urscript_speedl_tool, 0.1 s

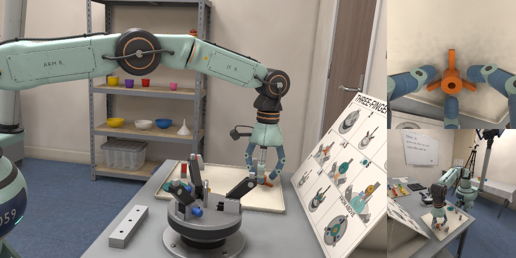R 204 342 908, 0 100 0, 30 0 95, 40, tips 0 -28 147, 24 14 147, -24 14 147. Base. Camera 372, 1 24 97, 100 -4 0

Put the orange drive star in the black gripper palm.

speedl(in_tool([0.001, -0.001, 0.018, 0.00, 0.00, 0.00]), a=5)
rq_move(184)
set_thumb([0.000, 0.000, 0.000])
set_index([0.000, 0.000, 0.000])
set_middle([0.000, 0.000, 0.000])
set_base([0.000, 0.000, 0.00])
